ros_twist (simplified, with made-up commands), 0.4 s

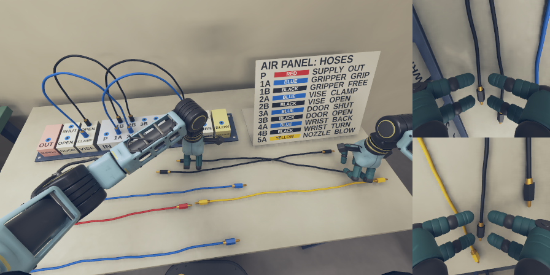R 435 -473 30, 0 0 -100, 99 -14 0, 16, tips 19 -17 109, 19 16 109, -19 16 109, -19 -16 109. L 476 38 31, -1 0 -100, -100 6 1, 16, tips 19 16 109, 19 -16 109, -19 -16 109, -19 16 109. Base. Head 0 54. Camera 126 -2 643, 58 0 -81, 0 -100 0

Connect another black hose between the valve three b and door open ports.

right_twist: {linear: {x: 0.000, y: 0.003, z: -0.020}, angular: {x: 0.00, y: 0.00, z: -0.07}}
right_gripper: {position: 0.016}
right_thumb: {thumb_x: 0.000, thumb_y: 0.000, thumb_z: 0.000}
right_index: {index_x: 0.000, index_y: 0.000, index_z: 0.000}
right_middle: {middle_x: 0.000, middle_y: 0.000, middle_z: 0.000}
right_ring: {ring_x: 0.000, ring_y: 0.000, ring_z: 0.000}
left_twist: {linear: {x: 0.003, y: 0.003, z: -0.024}, angular: {x: 0.00, y: -0.02, z: 0.09}}
left_gripper: {position: 0.016}
left_thumb: {thumb_x: 0.000, thumb_y: 0.000, thumb_z: 0.000}
left_index: {index_x: 0.000, index_y: 0.000, index_z: 0.000}
left_middle: {middle_x: 0.000, middle_y: 0.000, middle_z: 0.000}
left_ring: {ring_x: 0.000, ring_y: 0.000, ring_z: 0.000}
cmd_vel: {linear: {x: 0.000, y: 0.000}, angular: {z: 0.000}}
head: {pan: 0.00, tilt: 0.00}
